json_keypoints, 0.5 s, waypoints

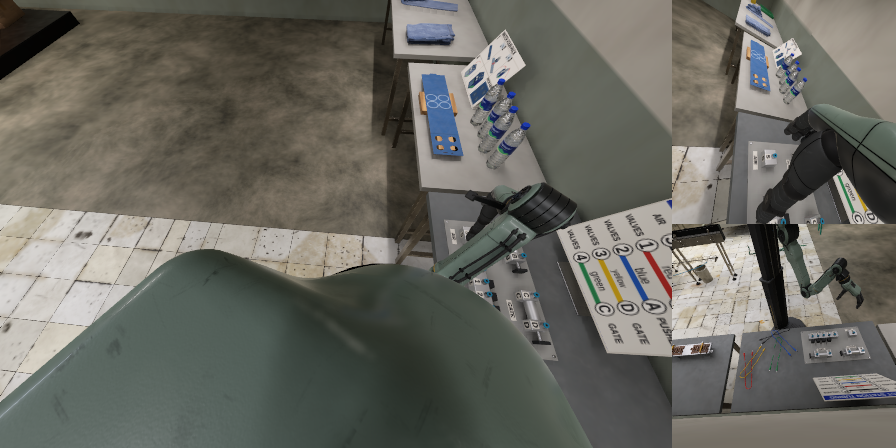R 588 -96 292, 0 0 -100, 100 0 0, 115, tips 19 -13 148, 27 125 149, 5 126 150, -16 126 145. Base. Head 37 62. Camera 82 40 853, 38 29 -88, 61 -80 0
{"arm": {"points": [587.8, -96.4, 412.4, 520.1, -96.3, 292.5, 655.3, -96.4, 292.4], "thumb": [19.4, -12.8, 147.5], "index": [27.3, 125.1, 149.1], "middle": [5.1, 125.7, 149.9], "ring": [-16.3, 126.1, 145.5]}, "base": [0.0, 0.0, 0.000], "head": [0.652, 1.075]}

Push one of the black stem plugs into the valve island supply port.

{"arm": {"points": [587.5, -96.5, 412.5, 519.8, -96.4, 292.6, 655.0, -96.6, 292.5]}, "base": [0.0, 0.0, -0.262]}
